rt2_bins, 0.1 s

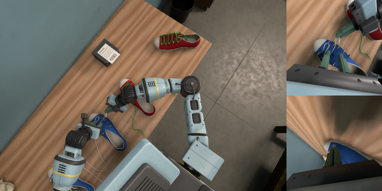R 577 -162 59, 31 66 -68, -84 -15 -53, 2. L 564 -76 115, 4 -41 -91, -93 -35 12, 26. Base. Camera 350 -181 1175, 10 -16 -98, -80 -60 1

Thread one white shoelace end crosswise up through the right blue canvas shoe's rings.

0 128 130 129 128 128 128 254 124 125 130 135 126 135 195 128 128 128
